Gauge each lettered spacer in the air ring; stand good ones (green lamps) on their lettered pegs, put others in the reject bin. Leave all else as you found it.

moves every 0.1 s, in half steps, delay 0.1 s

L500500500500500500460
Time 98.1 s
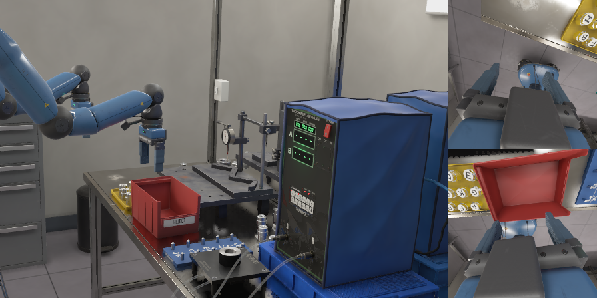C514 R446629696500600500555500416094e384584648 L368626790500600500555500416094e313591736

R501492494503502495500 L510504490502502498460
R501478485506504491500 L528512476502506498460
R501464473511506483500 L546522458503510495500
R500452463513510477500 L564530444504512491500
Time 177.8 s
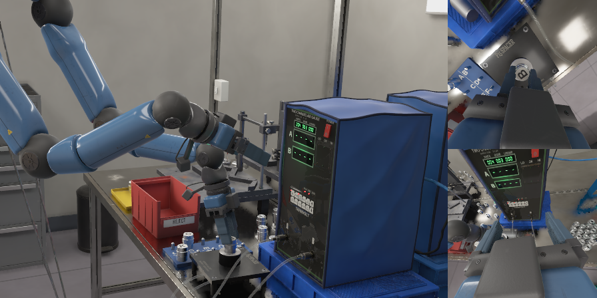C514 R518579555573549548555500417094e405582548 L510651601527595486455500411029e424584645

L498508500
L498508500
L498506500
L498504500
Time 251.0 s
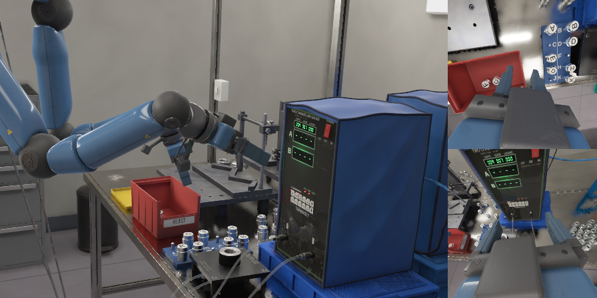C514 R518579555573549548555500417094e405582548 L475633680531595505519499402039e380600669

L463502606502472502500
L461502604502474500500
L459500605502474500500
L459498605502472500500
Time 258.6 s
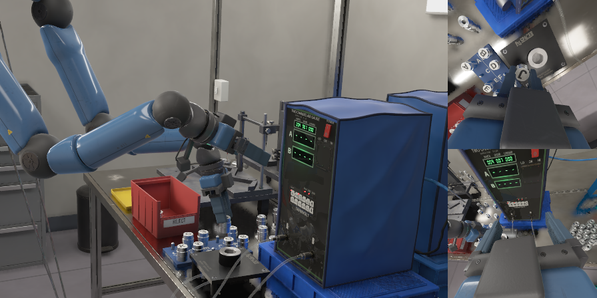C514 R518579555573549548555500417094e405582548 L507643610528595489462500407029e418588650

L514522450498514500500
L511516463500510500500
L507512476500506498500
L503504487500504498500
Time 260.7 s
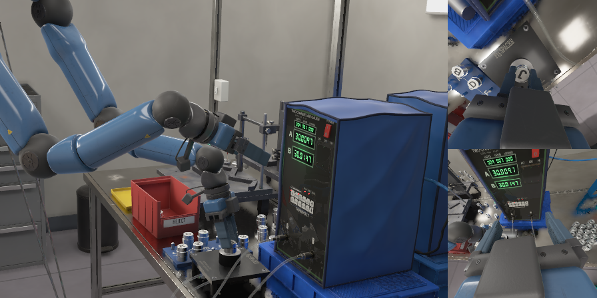C514 R518579555573549548555500417094e405582548 L510653601527595486454500411029e424584645

hold
hold
hold
hold
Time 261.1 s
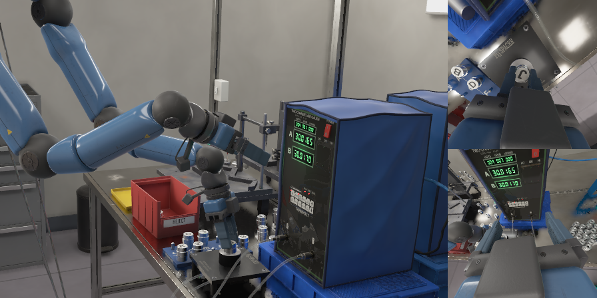C514 R518579555573549548555500417094e405582548 L510653601527595486454500411029e424584645

hold
hold
hold
hold
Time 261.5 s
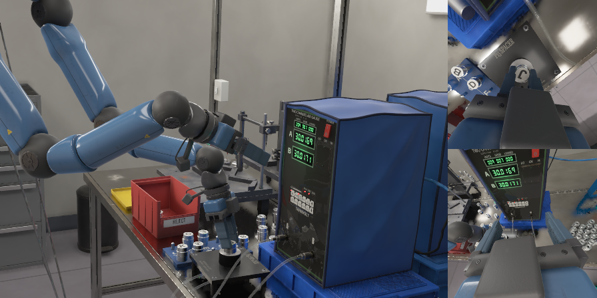C514 R518579555573549548555500417094e405582548 L510653601527595486454500411029e424584645

hold
hold
L500482498
L498462502
L489448517500496500500
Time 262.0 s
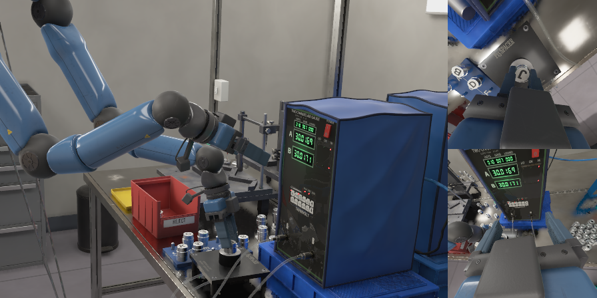C514 R518579555573549548555500417094e405582548 L510651601527595486454500411029e423584646

L479444537500492500500
L465448558500490500500
L454452575500486502500
L450460582500484502500
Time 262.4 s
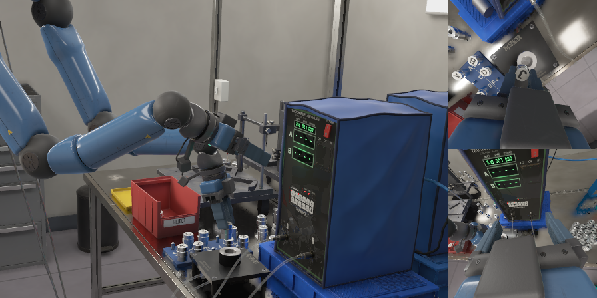C514 R518579555573549548555500417094e405582548 L505639611528595488460500408029e414591652

L451464586500482502500
L449472588500482502500
L449478588502482502500
L447482589503480504500
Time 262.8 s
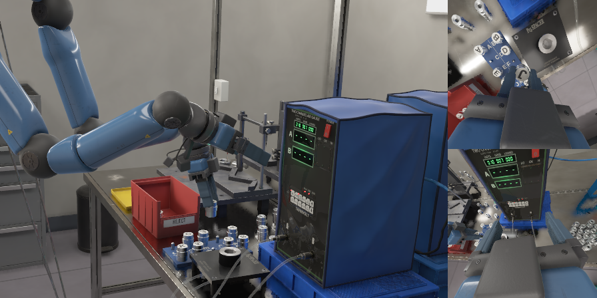C514 R518579555573549548555500417094e405582548 L494632630528596491472499404029e402596661

L445486589501478504500
L443488590500476502500
L443486590502478502500
L443486590503478504500
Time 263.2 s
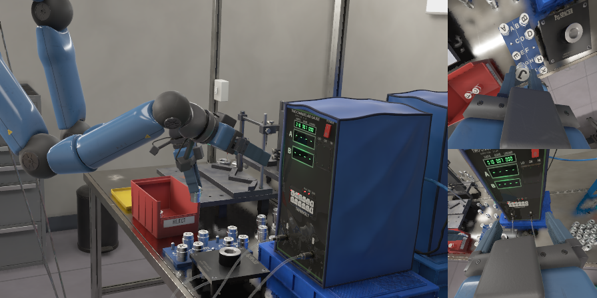C514 R518579555573549548555500417094e405582548 L482629649528596496488499401029e390599666

L443488588501478504500
L443492588500478502500
L442494586500480502500
L449496576501482504500
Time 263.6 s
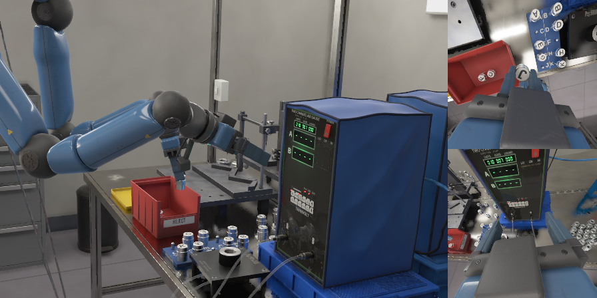C514 R518579555573549548555500417094e405582548 L469627668526597500504499400029e378600669

L456500564501484504500
L467500548502488502500
L476500534502492502500
L487500517500494502500
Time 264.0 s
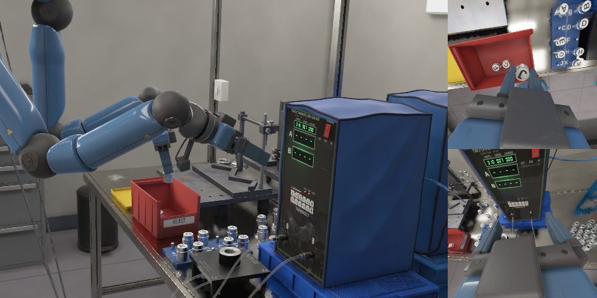C514 R518579555573549548555500417094e405582548 L461627681524597503515500401029e373599668

L495500507
L498498502
hold
hold
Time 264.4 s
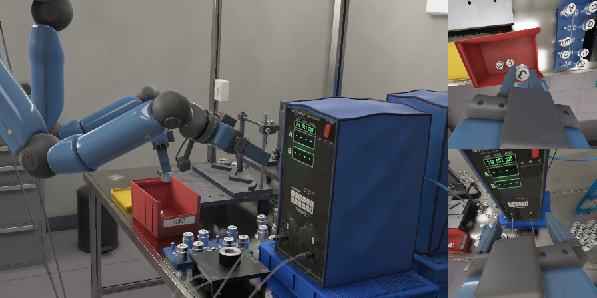C514 R518579555573549548555500417094e405582548 L460627682524597504517500401029e373599668

L502518500500500502500
L506540499500500508500
L510560500499502513500
L510572500497502513500
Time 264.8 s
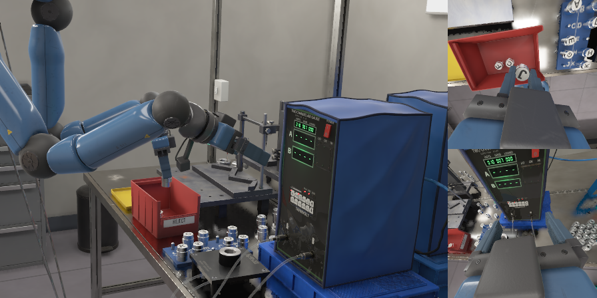C514 R518579555573549548555500417094e405582548 L461635682518598503516500401029e375600668

L508580500497500513500
L504580499499500513500
L498576498498500511500
L496570499498500509500
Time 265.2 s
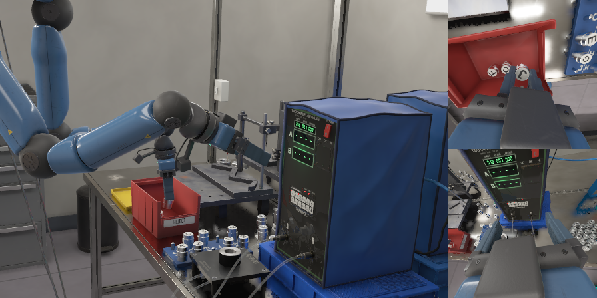C514 R518579555573549548555500417094e405582548 L462654682508600501516500401029e379600669

L498558500499500506500
L498544500499500504500
L498528500
L498514500500500502500
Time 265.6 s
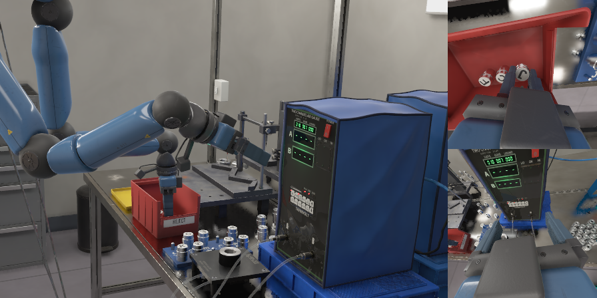C514 R518579555573549548555500417094e405582548 L462665682504600500516500401029e381600669

L500506500
hold
hold
hold
L498500498
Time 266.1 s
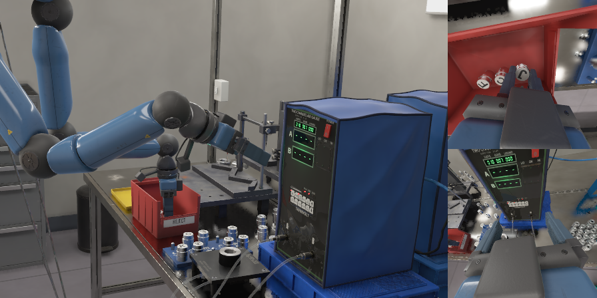C514 R518579555573549548555500417094e405582548 L462666682504600501516500401029e381600669

L498502498
L500506500
L500506500
L500504500
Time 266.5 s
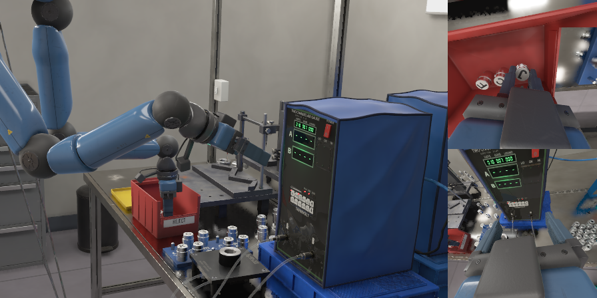C514 R518579555573549548555500417094e405582548 L462667682504600501516500401029e381600669

hold
hold
L500502500500500500510
L500500500
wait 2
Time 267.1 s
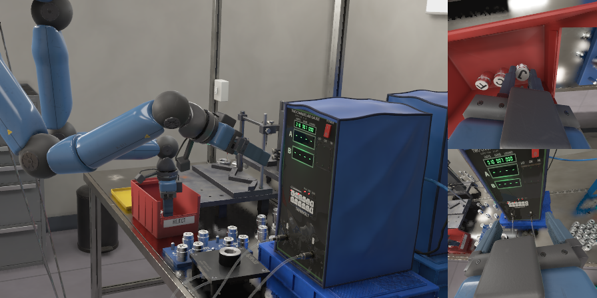C514 R518579555573549548555500417094e405582548 L462667682504600501516500401033e381600669

L500498500
L498494500
L498480500
L500462500
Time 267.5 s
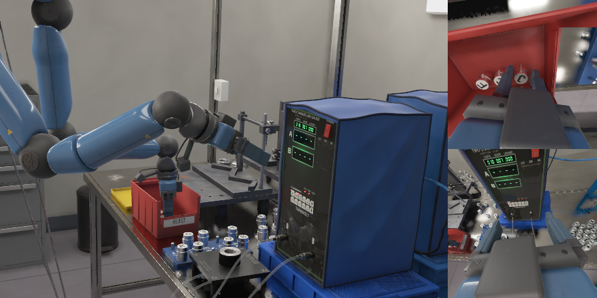C514 R518579555573549548555500417094e405582548 L462665682504600501516500401039e381600669

L502436500499500496500
L502414500500500492500
L502406502502500489500
L502404502503500485500
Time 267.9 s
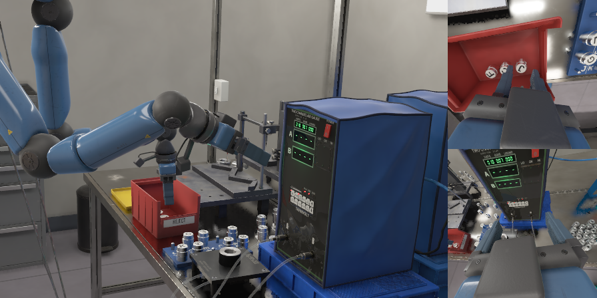C514 R518579555573549548555500417094e405582548 L462648682510600501516500401039e379600669

L502406502503500483500
L504408501504500481540
L506420501505500476540
L506434501504500472540
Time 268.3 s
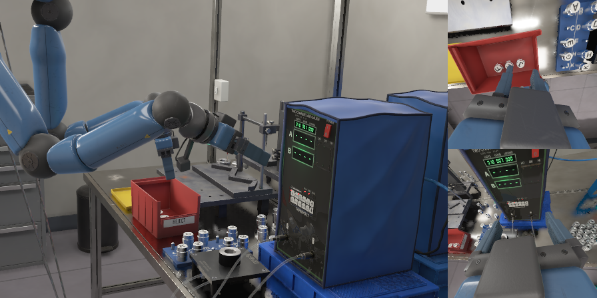C514 R518579555573549548555500417094e405582548 L463628682525597504516500401046e375600668

L506448501502500473540
L504460501503500477534
L504472501503500485500
L504482499502500489500
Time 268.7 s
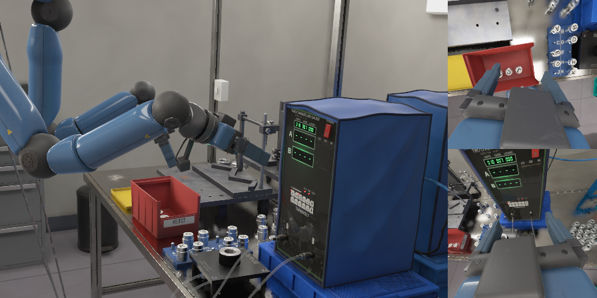C514 R518579555573549548555500417094e405582548 L464619683541591506516500401094e369599667

L502490500
hold
L500500500
hold
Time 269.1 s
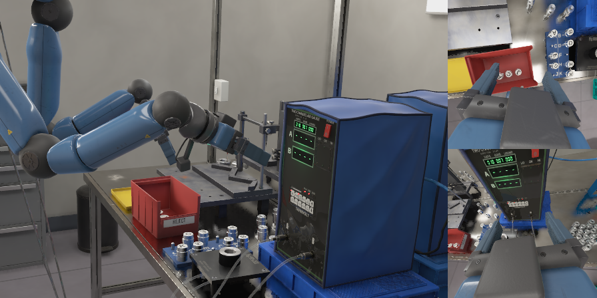C514 R518579555573549548555500417094e405582548 L465618682543590507516500401094e368599667

hold
hold
hold
hold
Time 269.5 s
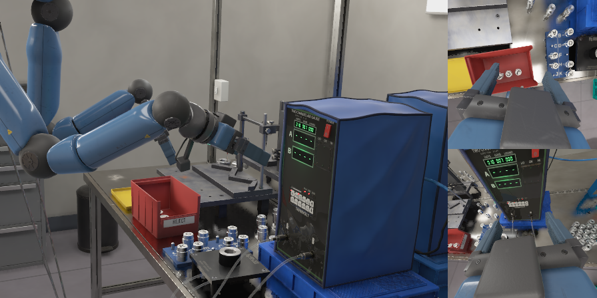C514 R518579555573549548555500417094e405582548 L465618682543590507516500401094e368599667

hold
hold
hold
hold
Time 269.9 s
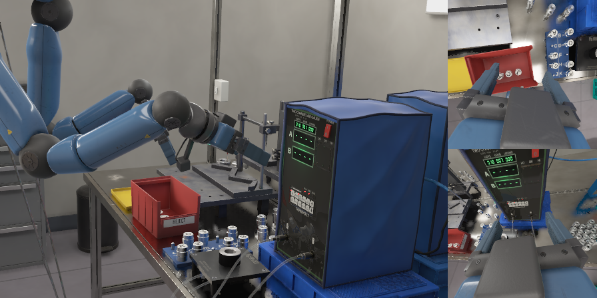C514 R518579555573549548555500417094e405582548 L465618682543590507516500401094e368599667

done
